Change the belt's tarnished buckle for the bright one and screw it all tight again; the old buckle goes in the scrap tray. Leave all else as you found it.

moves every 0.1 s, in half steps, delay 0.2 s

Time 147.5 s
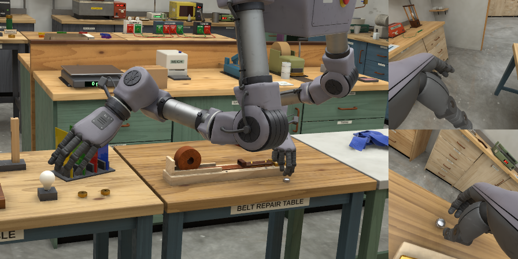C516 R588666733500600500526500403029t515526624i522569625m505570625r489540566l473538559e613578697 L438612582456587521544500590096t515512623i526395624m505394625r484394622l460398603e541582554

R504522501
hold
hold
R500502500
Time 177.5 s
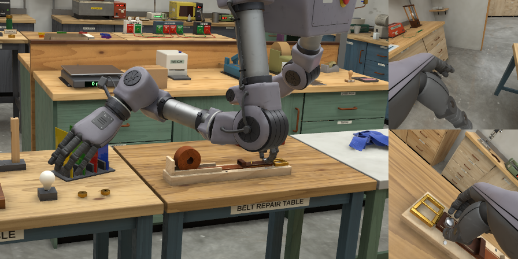C516 R573659753500600500549500413030t515525625i522569625m505570625r489540566l473538559e587576709 L438612582456587521544500590096t515512623i526395624m505394625r484394622l460398603e541582554

Rt500505500i500495500m500495500
Rt500500499i500495500m500499500
Rt500504498i500499499m500499499
R500502500500504500500t501510497i500498499m500497498r500500499l500500499
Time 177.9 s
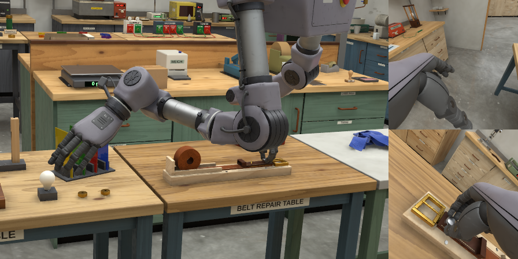C516 R573659753500600500548500413018t515530625i522564626m505564626r489540566l473538559e587575709 L438612582456587521544500590096t515512623i526395624m505394625r484394622l460398603e541582554

R500502500500526500500t501514497i500496499m500495498r500500497l500500497
R500500500500554500500t501512497i500495499
R502500500500582500500r500500497l500500498
R502502498500602500500t502511497i500494498m500494498r500500497l500500498
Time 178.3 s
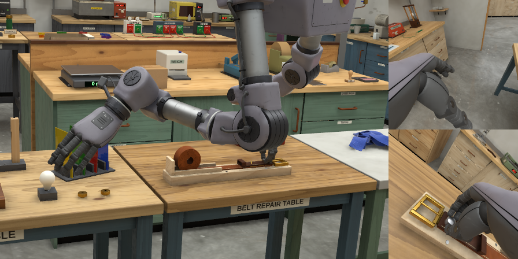C516 R573660753500600500538500407017t515532624i522564625m505564625r489540563l473538557e587575710 L438612582456587522544500590096t515512623i526395624m505394625r484394622l460398603e541582554

R502500498500612500500t502512497i499493498m500493498l500500498
R502500498500614502500r500500497l500500498
R500500498500614502500l500501498
R500500498502614502500r500501497l500501498
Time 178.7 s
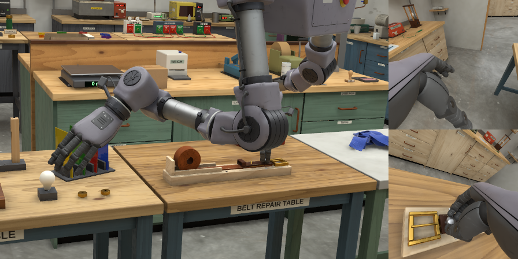C516 R573660753501600500467501406016t515533624i522564625m505564625r489540560l473538554e601572713 L438612582456587522545500590096t515512623i526395624m505394625r484394622l460398603e541582554

R500502498502614502500
R500502498502612502500
R500502498502606502500r500501499l500501499
R500502498502602502500
